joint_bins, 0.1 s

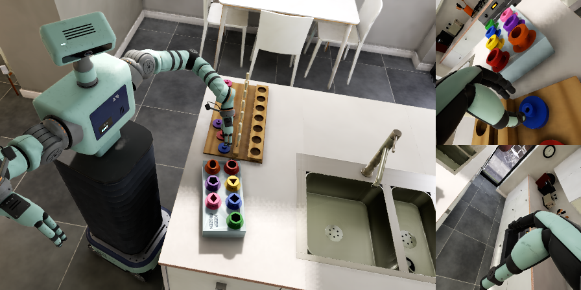R joints -18 106 70 92 148 -127 60, 313 -465 503, 0 0 -100, 100 0 0, 81, tips 13 -10 103, 18 89 104, 3 90 105. L joints 16 68 -20 114 96 -67 2, 412 290 75, 1 0 -100, -67 74 0, 33, tips 13 -17 104, 20 -62 105, 5 -62 105. Torso joints 356. Base. Camera 728 -578 1160, -24 59 -77, 89 46 8

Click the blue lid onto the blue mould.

128 128 128 128 128 128 128 255 128 128 128 128 128 128 128 128 128 127 127 128 127 127 129 127 104 128 128 128 128 128 128 128 128 128 128 128 128 128
